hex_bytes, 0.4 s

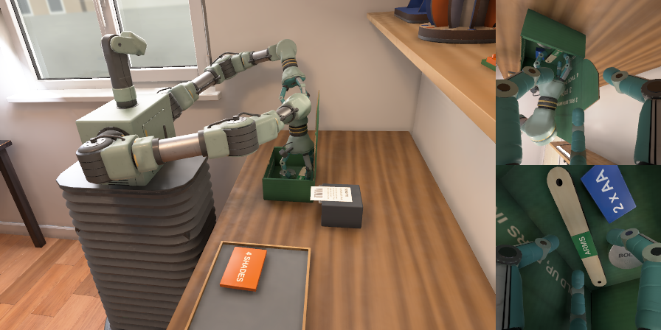R 147 584 1050, 8 100 -2, -30 4 95, 63, tips 0 -35 147, 42 22 146, -31 17 146. L 168 411 1282, 14 77 -63, 71 36 61, 68, tips 0 42 146, 36 -21 146, -36 -21 146. Base. Camera 622, -3 46 89, 100 7 0

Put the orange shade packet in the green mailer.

7C77E14DA8008008009CB8008008007A77DA7FF800800800800800800800800800852800800800800800800800800800800800800
